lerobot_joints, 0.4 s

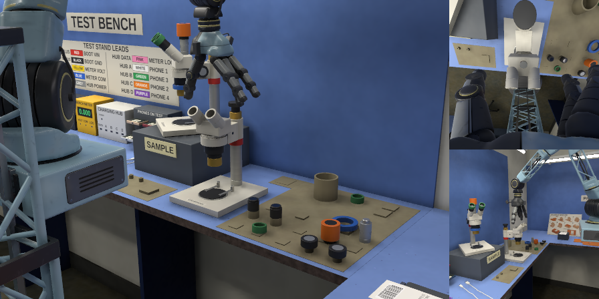R joints -36 24 -41 113 20 48 77, 646 22 318, 4 -1 -100, -4 -100 1, 152, tips 0 -91 176, 30 122 159, 0 90 178, -30 122 159. Torso joints 625. Base. Camera -526 -855 599, 78 56 -29, 58 -82 -2
{"j1.pos": -35.7, "j2.pos": 23.8, "j3.pos": -40.6, "j4.pos": 112.7, "j5.pos": 19.7, "j6.pos": 48.3, "j7.pos": 76.9, "grip.pos": 100, "thumb_x.pos": 0.0, "thumb_y.pos": -90.9, "thumb_z.pos": 176.5, "index_x.pos": 30.3, "index_y.pos": 122.1, "index_z.pos": 158.9, "middle_x.pos": 0.0, "middle_y.pos": 90.2, "middle_z.pos": 178.1, "ring_x.pos": -30.3, "ring_y.pos": 122.4, "ring_z.pos": 158.7, "t1.pos": 624.7, "forward.pos": 0.0, "left.pos": 0.0, "turn_left.pos": 0.0}

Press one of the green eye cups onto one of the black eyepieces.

{"j1.pos": -32.7, "j2.pos": 26.1, "j3.pos": -41.7, "j4.pos": 110.1, "j5.pos": 21.0, "j6.pos": 49.9, "j7.pos": 78.3, "grip.pos": 90, "thumb_x.pos": 0.0, "thumb_y.pos": -80.0, "thumb_z.pos": 176.2, "index_x.pos": 30.3, "index_y.pos": 124.3, "index_z.pos": 157.4, "middle_x.pos": 0.0, "middle_y.pos": 77.4, "middle_z.pos": 178.5, "ring_x.pos": -30.3, "ring_y.pos": 124.9, "ring_z.pos": 156.6, "t1.pos": 624.7, "forward.pos": 0.0, "left.pos": 0.0, "turn_left.pos": 0.0}
